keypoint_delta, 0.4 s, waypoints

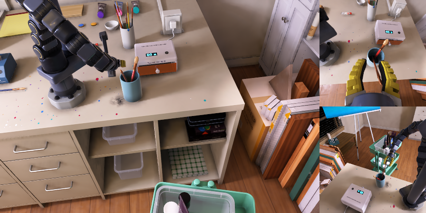R -194 603 786, 4 65 76, 100 -6 1, 31. Camera 1611, -4 73 68, 100 5 0

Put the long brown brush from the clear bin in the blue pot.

R499471471504499500495500500
